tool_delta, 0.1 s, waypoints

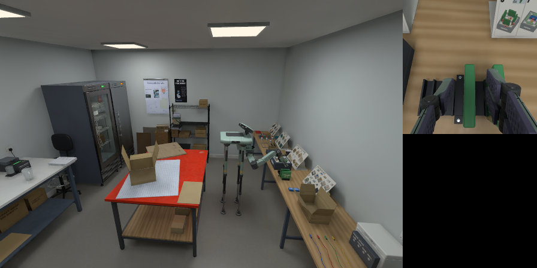R 1170 1247 2268, 59 80 -6, -10 -1 -100, 44. Base. Camera 2255, 0 33 94, 100 0 0

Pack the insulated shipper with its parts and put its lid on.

R495500508500500500500
